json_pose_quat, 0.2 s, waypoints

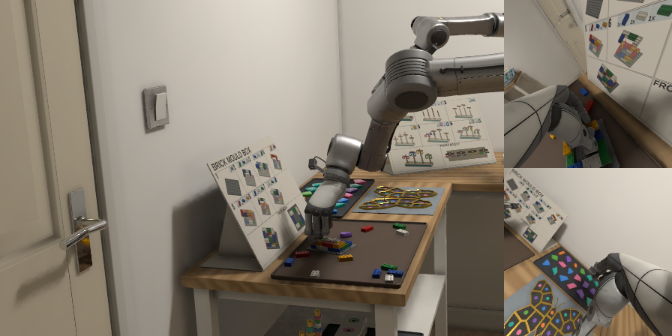R 526 -421 297, 0 0 -100, 100 0 0, 104, tips 9 -10 133, 25 112 135, 7 113 135, -11 113 131. L 711 84 28, 7 -6 -100, -32 -95 3, 1, tips 18 -38 122, 19 -63 124, 7 -47 74, -11 -44 66. Camera 469 1637 528, 24 -95 -19, -97 -23 -6
{"right": {"position": [0.526, -0.421, 0.297], "rotation": [0.001, -0.707, -0.707, 0.001], "gripper": 0.104, "thumb": [0.009, -0.010, 0.133], "index": [0.025, 0.112, 0.135], "middle": [0.007, 0.113, 0.135], "ring": [-0.011, 0.113, 0.131]}, "left": {"position": [0.711, 0.084, 0.028], "rotation": [0.023, 0.986, -0.162, 0.038], "gripper": 0.001, "thumb": [0.018, -0.038, 0.122], "index": [0.019, -0.063, 0.124], "middle": [0.007, -0.047, 0.074], "ring": [-0.011, -0.044, 0.066]}}

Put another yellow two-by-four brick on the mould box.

{"left": {"position": [0.708, 0.081, 0.026], "rotation": [0.014, 0.986, -0.162, 0.040], "thumb": [0.018, -0.041, 0.121], "index": [0.020, -0.059, 0.122], "middle": [0.007, -0.048, 0.073], "ring": [-0.011, -0.045, 0.065]}}
